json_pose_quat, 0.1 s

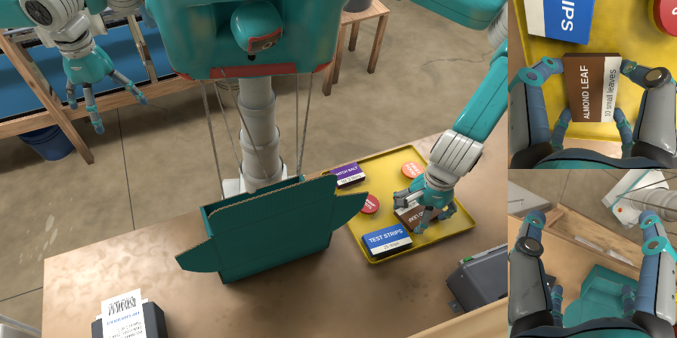R 297 -294 279, 0 0 -100, 0 100 0, 126, tips 0 -73 123, 72 0 123, 0 72 123, -72 0 123. L 443 370 20, 0 0 -100, -32 -95 0, 82, tips 0 47 123, 49 0 123, 0 -48 123, -48 0 123. Base. Camera 838 28 753, -59 -4 -80, 2 100 -7
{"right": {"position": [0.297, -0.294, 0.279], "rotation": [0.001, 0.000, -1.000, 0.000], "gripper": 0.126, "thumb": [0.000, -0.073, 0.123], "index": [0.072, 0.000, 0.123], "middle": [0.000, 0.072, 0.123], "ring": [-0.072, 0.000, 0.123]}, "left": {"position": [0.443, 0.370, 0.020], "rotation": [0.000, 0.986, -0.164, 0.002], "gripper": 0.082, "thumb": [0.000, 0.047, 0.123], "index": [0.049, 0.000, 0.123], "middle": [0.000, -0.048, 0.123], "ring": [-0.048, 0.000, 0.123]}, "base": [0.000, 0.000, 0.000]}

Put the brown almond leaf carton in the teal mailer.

{"left": {"gripper": 0.069, "thumb": [0.000, 0.048, 0.123], "index": [0.041, 0.000, 0.123], "middle": [0.000, -0.041, 0.123], "ring": [-0.041, 0.000, 0.123]}, "base": [0.000, 0.000, 0.001]}
